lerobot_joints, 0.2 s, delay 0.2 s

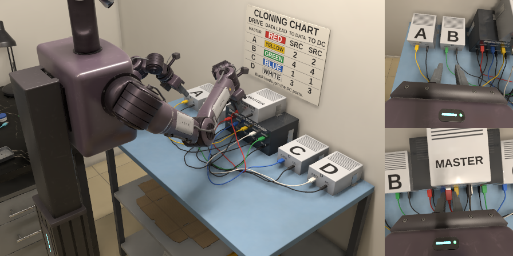R joints 48 -8 -30 60 -35 -82 65, 668 34 156, 42 0 -91, 0 -100 0, 15. L joints 10 0 18 114 -63 -80 47, 558 258 179, 63 0 -77, 0 -100 0, 30. Torso joints 793. Base. Camera -398 -1091 995, 51 69 -52, 80 -60 -1
{"right_j1.pos": 47.6, "right_j2.pos": -7.9, "right_j3.pos": -29.9, "right_j4.pos": 60.2, "right_j5.pos": -34.9, "right_j6.pos": -82.1, "right_j7.pos": 65.2, "right_grip.pos": 13, "left_j1.pos": 9.8, "left_j2.pos": -0.3, "left_j3.pos": 17.7, "left_j4.pos": 114.1, "left_j5.pos": -63.4, "left_j6.pos": -80.4, "left_j7.pos": 47.2, "left_grip.pos": 27, "t1.pos": 792.8, "forward.pos": 0.0, "left.pos": 0.0, "turn_left.pos": 0.0}

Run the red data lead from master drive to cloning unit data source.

{"right_j1.pos": 51.7, "right_j2.pos": -8.7, "right_j3.pos": -30.3, "right_j4.pos": 53.0, "right_j5.pos": -34.0, "right_j6.pos": -78.4, "right_j7.pos": 64.2, "right_grip.pos": 0, "left_j1.pos": 10.1, "left_j2.pos": 0.3, "left_j3.pos": 17.3, "left_j4.pos": 113.4, "left_j5.pos": -62.9, "left_j6.pos": -80.1, "left_j7.pos": 47.3, "left_grip.pos": 27, "t1.pos": 792.7, "forward.pos": -0.3, "left.pos": 0.0, "turn_left.pos": 0.0}
